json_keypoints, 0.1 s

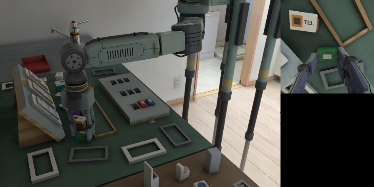R 809 266 39, 0 0 -100, -82 58 0, 42. Base. Camera 946 974 540, -38 -80 -47, -90 43 0
{"arm": {"points": [809.2, 266.3, 158.8, 834.2, 248.3, 38.8, 783.6, 284.1, 38.8]}, "base": [0.0, 0.0, 0.000]}

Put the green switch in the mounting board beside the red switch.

{"arm": {"points": [806.1, 264.5, 170.8, 825.9, 249.6, 50.8, 785.7, 279.1, 50.8]}, "base": [0.1, 0.0, 0.000]}
